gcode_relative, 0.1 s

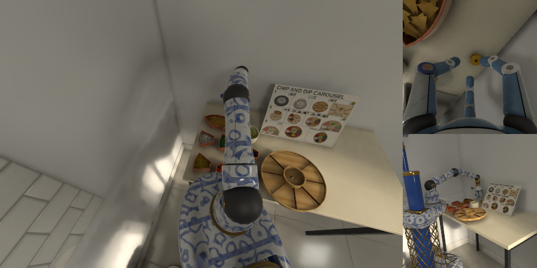R 649 -272 65, 5 -3 -100, 87 -49 6, 44, tips 0 -30 146, 26 15 147, -26 15 147. Base. Camera 9 131 775, 55 -16 -82, -27 -96 0

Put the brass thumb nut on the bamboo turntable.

G91 G1 X6.4 Y-3.7 Z-9.4 A-0.1 B-0.4 C0.0 S44.0
